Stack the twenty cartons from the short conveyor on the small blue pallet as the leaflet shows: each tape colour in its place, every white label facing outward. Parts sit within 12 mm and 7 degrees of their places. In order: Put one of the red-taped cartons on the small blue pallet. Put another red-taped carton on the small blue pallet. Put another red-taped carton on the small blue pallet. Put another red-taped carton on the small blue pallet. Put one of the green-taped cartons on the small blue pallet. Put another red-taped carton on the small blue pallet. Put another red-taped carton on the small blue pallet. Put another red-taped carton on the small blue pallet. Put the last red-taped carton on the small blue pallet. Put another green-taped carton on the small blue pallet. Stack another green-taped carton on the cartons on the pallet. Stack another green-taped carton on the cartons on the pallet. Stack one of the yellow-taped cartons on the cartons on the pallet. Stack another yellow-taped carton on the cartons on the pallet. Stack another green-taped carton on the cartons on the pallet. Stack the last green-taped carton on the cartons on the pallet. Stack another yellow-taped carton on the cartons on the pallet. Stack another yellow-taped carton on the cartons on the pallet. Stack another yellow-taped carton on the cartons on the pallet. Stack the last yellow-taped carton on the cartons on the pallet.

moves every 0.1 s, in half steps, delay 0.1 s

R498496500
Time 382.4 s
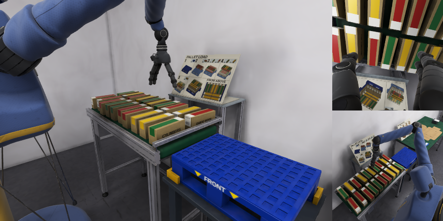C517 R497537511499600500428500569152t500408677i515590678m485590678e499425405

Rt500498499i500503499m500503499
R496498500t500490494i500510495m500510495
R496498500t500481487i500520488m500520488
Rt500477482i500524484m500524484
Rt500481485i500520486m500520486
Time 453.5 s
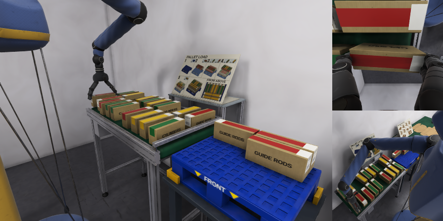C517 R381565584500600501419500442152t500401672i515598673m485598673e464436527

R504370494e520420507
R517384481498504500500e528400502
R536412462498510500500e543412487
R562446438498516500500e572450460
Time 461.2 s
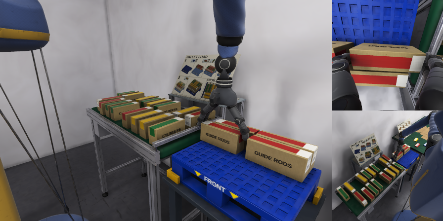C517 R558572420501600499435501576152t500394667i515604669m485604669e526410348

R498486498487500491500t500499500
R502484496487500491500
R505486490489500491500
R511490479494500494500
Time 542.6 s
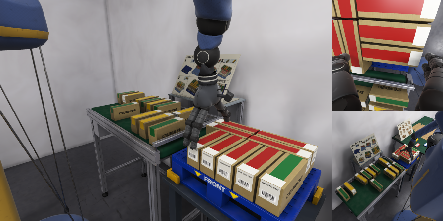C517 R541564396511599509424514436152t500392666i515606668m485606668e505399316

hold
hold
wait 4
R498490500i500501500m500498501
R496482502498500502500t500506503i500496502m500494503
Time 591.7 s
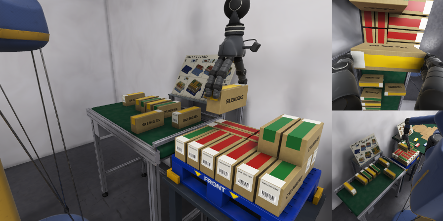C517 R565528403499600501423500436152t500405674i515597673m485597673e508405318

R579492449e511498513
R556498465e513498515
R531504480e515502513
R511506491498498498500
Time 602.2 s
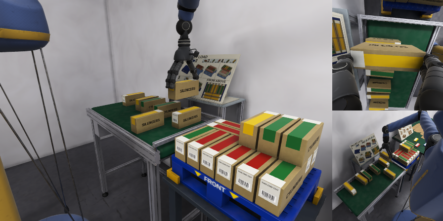C517 R529533473500600500424500434152t500404673i515596674m485596674e534408372

R569484384
R567484384
R567484384e456500400
R569484384e454506409
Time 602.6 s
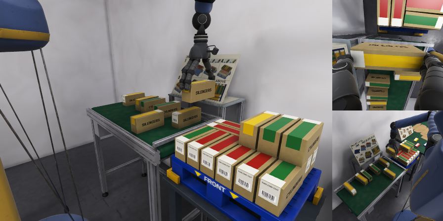C517 R544530448500600501424500435152t500404673i515596674m485596674e526407348

R569484384e455506415
R567484384e457500424
R567486384e458502432
R564486390e465502446
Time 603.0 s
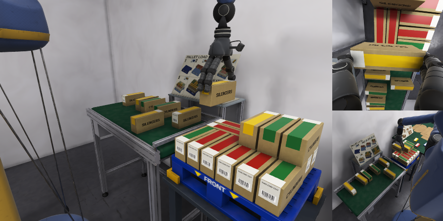C517 R560528424499600501424500435152t500404673i515596674m485596674e516408330

R560488396498502498500
R547496415e482482473
R532502440e489482487
R516504467e500486498
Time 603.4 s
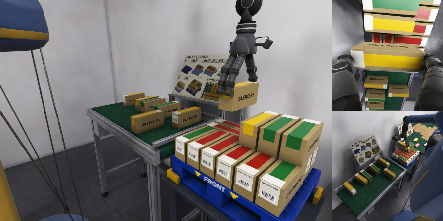C517 R571527406499600500424500435152t500404673i515596674m485596674e511406323

R505506488t500528509i500475509m500475508e500496504
R500504498e504500508
R498500500
hold
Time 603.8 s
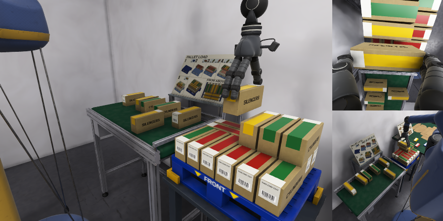C517 R572529404500600500423500436152t500404673i515596674m485596674e511405323

hold
R496504500
R496518498
R498538498
R500552498502502500500
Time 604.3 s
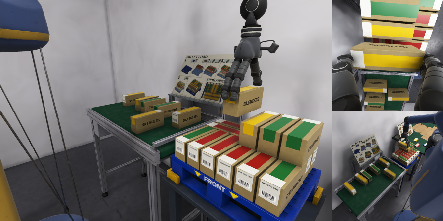C517 R572532404500600500423500436152t500404673i515596674m485596674e512405324

R502562498
R502566494e518508527
R500556494e518510525
R502540494500502498500e513506521
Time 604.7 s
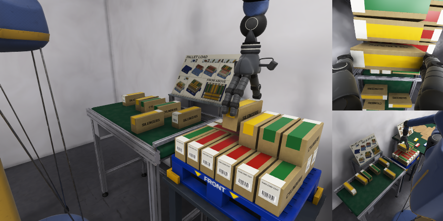C517 R573547404499600500423500436152t500404673i515596674m485596674e515406329

R500526494e511504517
R500516494
R500506498
R498502498
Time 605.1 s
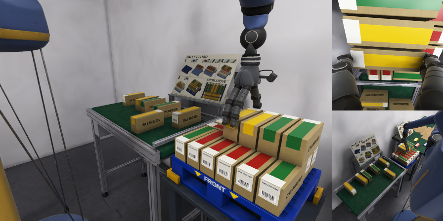C517 R574553403500600500422500437152t500404673i515596674m485596674e516407331

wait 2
Rt500521508i500481507m500482507
Rt500507503i500494503m500494503
R498496498t500499500i500501500m500501500
Rt500499499i500502499m500502499
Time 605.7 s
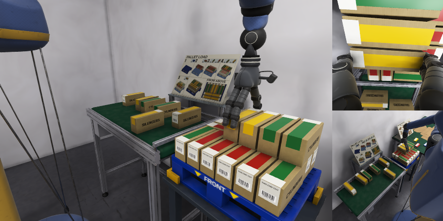C517 R573553403500600500422500437152t500402672i515597674m485597674e516407331

R498494500t500498499i500502498m500502498
R496492500t500498498i500503497m500503497
R496484500t500492494i500508494m500508494
R496474498t500491494i500509494m500510493
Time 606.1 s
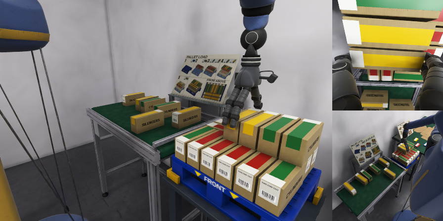C517 R574552403500600500422500437152t500398670i515600671m485600671e516406330

R496458500t500494496i500504498m500506497
R494444504t500499499m500501500
R485438519t500501501m500498502
R474442536e498504500
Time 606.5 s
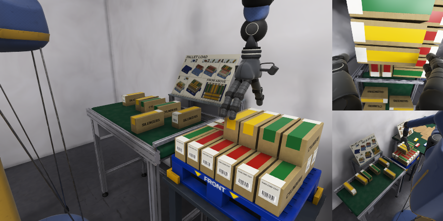C517 R573543403500600500422501437152t500392666i515606668m485607667e514405327

R460460565e513508519
R447478587e528508540
R436496606e538506558
R431504614
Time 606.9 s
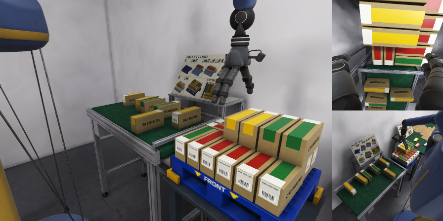C517 R564536418501600500422501437152t500392666i515606668m485606668e518407332

R429508616
R427512617
R429514614
R427516617502502502500
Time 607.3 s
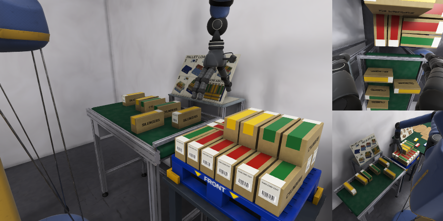C517 R550539443501600500422500437152t500392666i515606668m485606668e527408350

R427518615
R429520616
R429520614500500500500e535510618
R429520614e529510622
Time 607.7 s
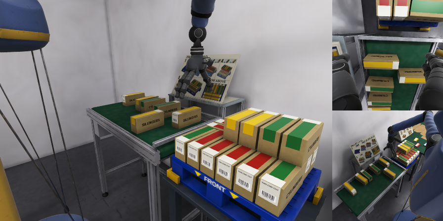C517 R535544467500600500422500438152t500392666i515606668m485606668e535410374

R429518618e524514629
R429522612e518516625
R429520612
R430518610502502500500
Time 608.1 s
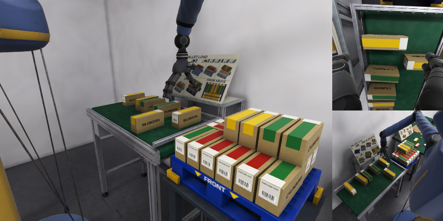C517 R520549492500600500422500438152t500392666i515606668m485606668e538413401

R432520610
R440522598
R451522577
R463518554
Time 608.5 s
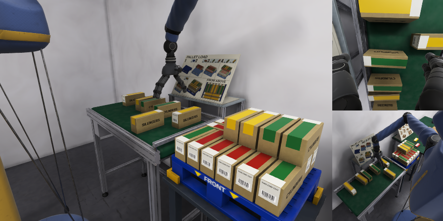C517 R507554514500600500421500439152t500392666i515606668m485606668e537418425

R478516529
R491510511
R498504500
R498500498
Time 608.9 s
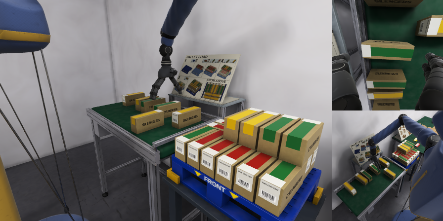C517 R503558519500600500421500439152t500392666i515606668m485606668e536420430

hold
hold
hold
R498506498
R498516498
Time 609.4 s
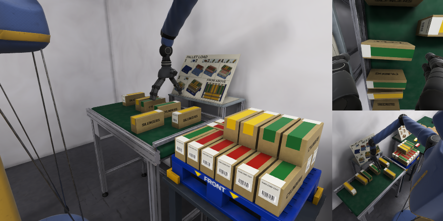C517 R503559520500600500421500439152t500392666i515606668m485606668e536421430

R498530498
R498540498
R498546498
R498546498500500498500
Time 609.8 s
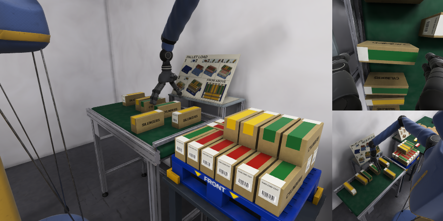C517 R503568519500600500421500439152t500392666i515606668m485606668e535425432

R498534500
R498520498
R498506498
hold
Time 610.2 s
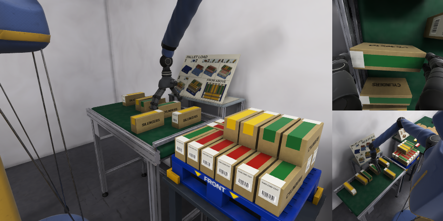C517 R503573519500600500421500439152t500392666i515606668m485606668e534428433

hold
hold
R498498500t500505503i500495503m500496503
R498500500t500513508i500488508m500488508
Rt500512508i500488508m500488508
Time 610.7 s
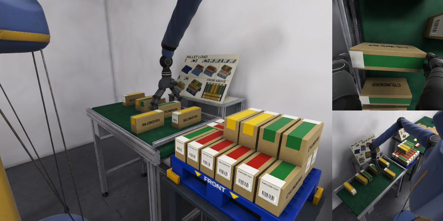C517 R503573519500600500421500439152t500394668i515604670m485604669e534428434

Rt500510507i500493505m500488508
Rt500502501i500496502m500495502
Rt500515506i500486505m500486505
Rt500527509i500477508m500476508
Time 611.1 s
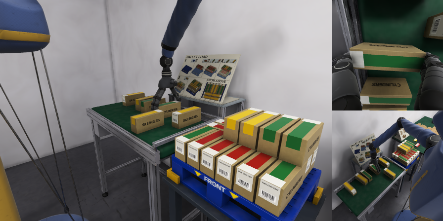C517 R503573519500600500421500439152t500399672i515600673m485600673e534428433

Rt500532510i500474508m500474508
R498498500t500531510i500474509m500473509
R498492500
R498482500i500475509
R498460500e504480496
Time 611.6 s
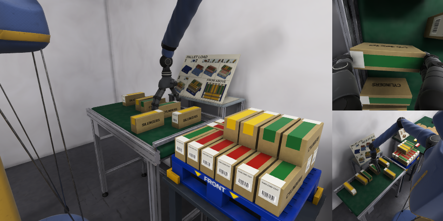C517 R503573519500600500421500439152t500403673i515596674m485596674e534428433

R496434498e507466488
R496404496
R500388494
R509388481
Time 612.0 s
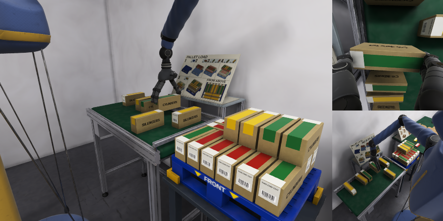C517 R503555519501600501421501439152t500403673i515596674m485596674e536419428

R518400463
R530420440e509462423
R541440419
R554460397498498500500
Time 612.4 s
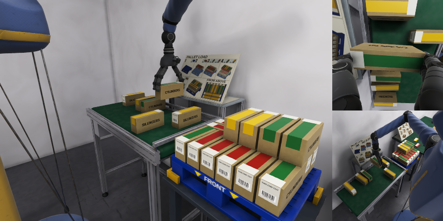C517 R510539508501600501421501439152t500403673i515596674m485596674e538411411

R561472384
R563478380
R563480380
R561480380498498500500
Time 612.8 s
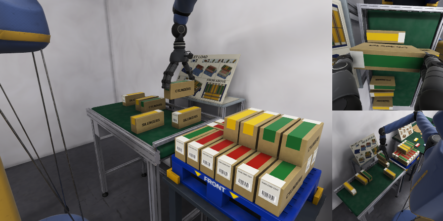C517 R524534483500600501422501438152t500403673i515596674m485596674e537410383

R563480380
R563478382
R565480380500500500500
R563480380
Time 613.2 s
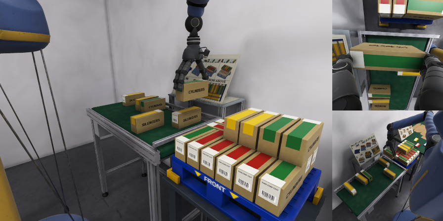C517 R538531458500600500423500437152t500403673i515596674m485596674e530409357

R563478380e452500399
R563478380e452504407
R563480382500498498500e455504417
R556486392e460502432
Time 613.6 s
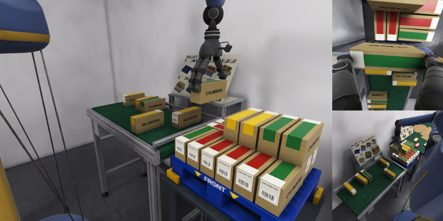C517 R552528433500600501423500436152t500403673i515596674m485596674e519409335

R549490407e465502444
R538494428
R525500448
R512502473498500500500
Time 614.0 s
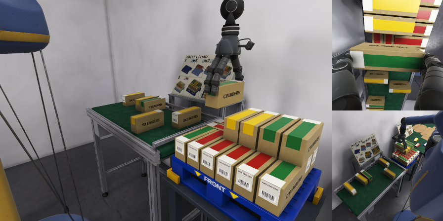C517 R561528417500600501423501436152t500403673i515596674m485596674e513408326

R503504490
hold
R496496500500500498500
R496494500
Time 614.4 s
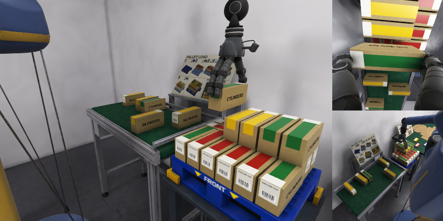C517 R562529416500600500423500436152t500403673i515596674m485596674e513408326

hold
hold
R498504498
R498516498
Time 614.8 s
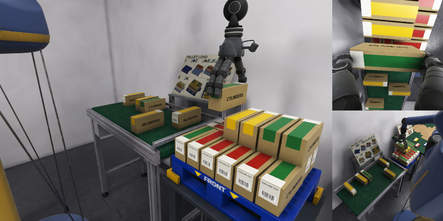C517 R562530416500600500423500436152t500403673i515596674m485596674e513408326

R500536498
R500552498e515506523
R500564496e515508523
R502564494
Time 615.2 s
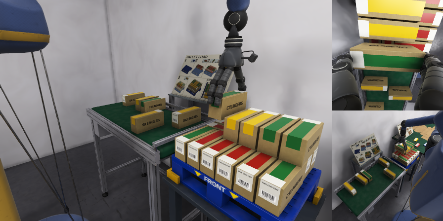C517 R563541416500600500423500436152t500403673i515596674m485596674e516409330

R502556492500502500500
R502540492
R500526492
R500514494502500498500
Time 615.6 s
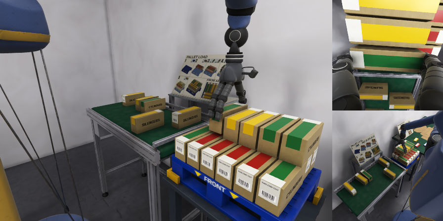C517 R564552414499600499423499436152t500403673i515596674m485596674e518409333

R498506496
R498500498
hold
hold
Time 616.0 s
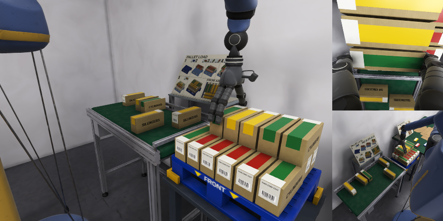C517 R564553414500600500423500436152t500403673i515596674m485596674e518409333

R498498500t500515506i500488505m500488505
Rt500499500i500500501m500500501
R498496500t500499499i500501499m500501499
Rt500498498i500502498m500502498
R498494500t500498498i500502498m500502498
R498490500t500493495i500506495m500507495
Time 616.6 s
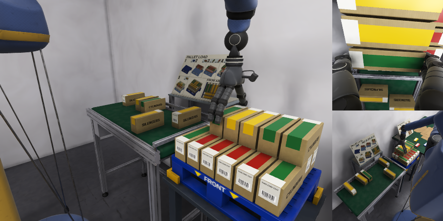C517 R564553414500600500423500436152t500399670i515600672m485600672e518409334

R498486500t500492495i500508495m500508494
R496480498t500495497i500506496
R496464498i500502499m500502499
R494452502e489504485
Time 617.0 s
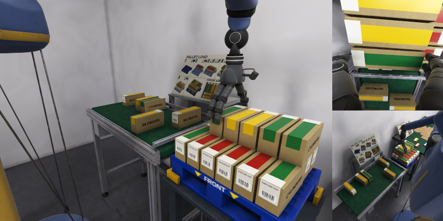C517 R564550414500600500423500436152t500392666i515607667m485607666e517408332

R487444515
R476444532m500499501
R463454554
R451468577
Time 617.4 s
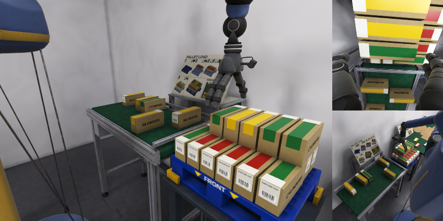C517 R561539419501600501423501436152t500392666i515606668m485606668e516409331

R440486598
R432500608
R429506612
R425506615
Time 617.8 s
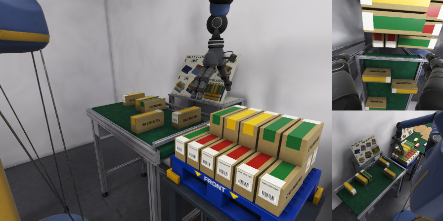C517 R548538439501600500423500436152t500392666i515606668m485606668e525409346

R425510615
R427512613
R425514615e539506616
R425516615e536502624
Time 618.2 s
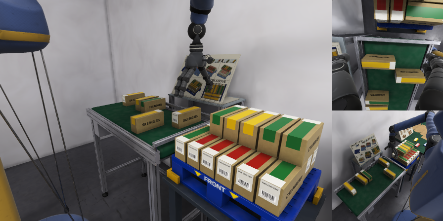C517 R533541463500600500423500437152t500392666i515606668m485606668e533410369

R427514617
R429514612
R427516613
R427516613e508514634
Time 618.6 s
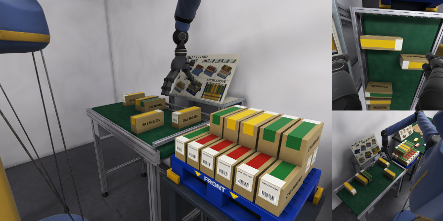C517 R518545488500600500423500436152t500392666i515606668m485606668e538412397

R427514615e502512632
R425514613e494516633
R425516615e488520631
R427516615e480522631
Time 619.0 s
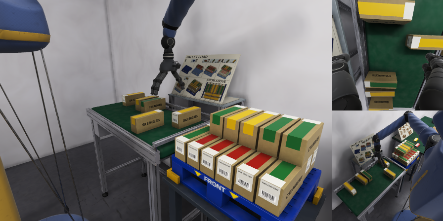C517 R502549512500600499423500436152t500392666i515606668m485606668e537415427

R429516614e474522628
R427516613502498500500e467524624
R434518600e465520612
R443518584e465524592
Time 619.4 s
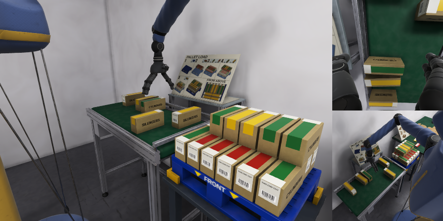C517 R487553536500600499423499436152t500392666i515606668m485606668e530419453

R456516565e472520568
R469516544e477522549
R483512523
R490508509
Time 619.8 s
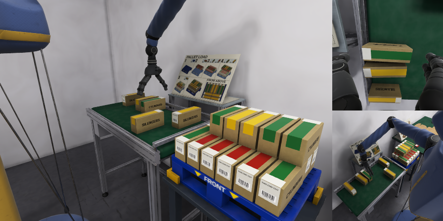C517 R479558549500600500423500436152t500392666i515606668m485606668e525422465

hold
R498500500
R498498500
hold
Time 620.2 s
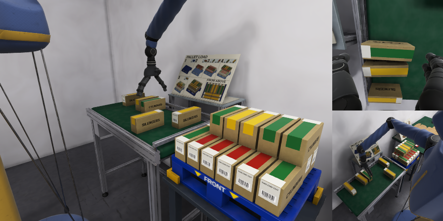C517 R479559550500600500423500436152t500392666i515606668m485606668e525423465

hold
hold
R498504498
R498514498
R498530498
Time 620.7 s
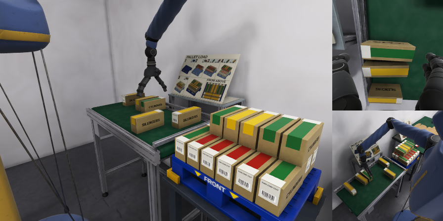C517 R479561549500600500423500436152t500392666i515606668m485606668e525424465

R498540500
R498546498
R498544498
R496532498
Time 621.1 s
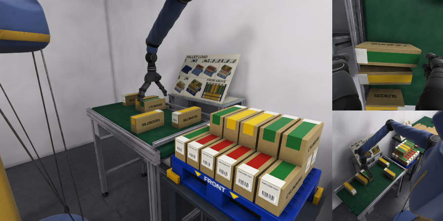C517 R479570550500600500423500436152t500392666i515606668m485606668e523429467

R496520498
R498506500
R498500500
hold
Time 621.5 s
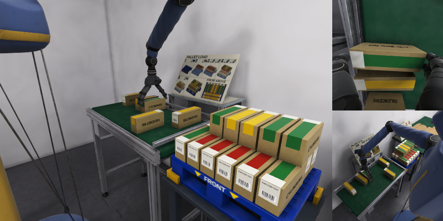C517 R479573550500600500423500436152t500392666i515606668m485606668e522431467

hold
R496498498t500507506i500493506m500492506
Rt500511508i500489508m500489508
Rt500512508i500488508m500488508
R498498500t500515506i500497501m500499500
Rt500512505i500490504m500490504
